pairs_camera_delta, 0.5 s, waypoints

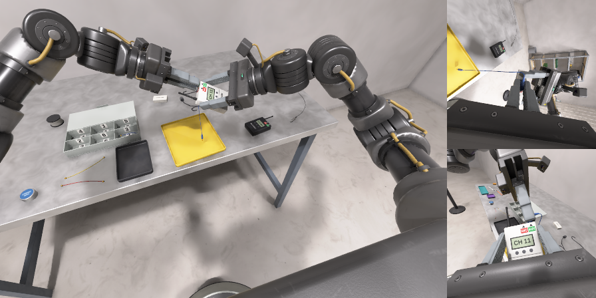R -44 -143 521, -91 12 41, 5 -92 39, 61. L -79 -169 518, 87 16 47, 50 -32 -81, 8. Camera 1415, 0 -65 -76

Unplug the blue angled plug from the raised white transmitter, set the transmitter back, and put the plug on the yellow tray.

R: position x=+1 y=+1 z=+1 rotation rx=-0.2 ry=+0.4 rz=+0.0 grip=-10 | L: position x=-34 y=-9 z=-17 rotation rx=+0.0 ry=+0.1 rz=-0.1 grip=-8
